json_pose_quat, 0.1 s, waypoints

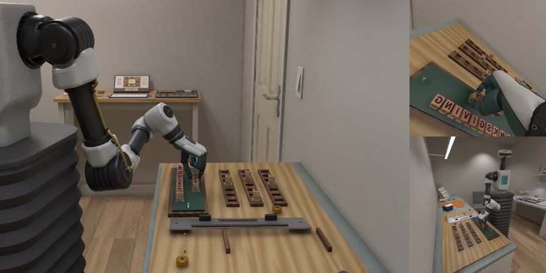R 407 -393 53, 1 -1 -100, 23 -97 2, 5, tips 15 33 124, 15 61 126, 7 45 63, -10 43 56, -22 42 51. Base. Camera -928 -672 546, 95 18 -26, 18 -98 1
{"arm": {"position": [0.407, -0.393, 0.053], "rotation": [0.007, 0.993, 0.117, 0.003], "gripper": 0.005, "thumb": [0.015, 0.033, 0.124], "index": [0.015, 0.061, 0.126], "middle": [0.007, 0.045, 0.063], "ring": [-0.010, 0.043, 0.056], "little": [-0.022, 0.042, 0.051]}, "base": [0.000, 0.000, 0.000]}

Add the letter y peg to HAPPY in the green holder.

{"arm": {"position": [0.408, -0.393, 0.051], "gripper": 0.000, "thumb": [0.015, 0.032, 0.124], "index": [0.015, 0.060, 0.126], "ring": [-0.010, 0.042, 0.056], "little": [-0.021, 0.042, 0.051]}}
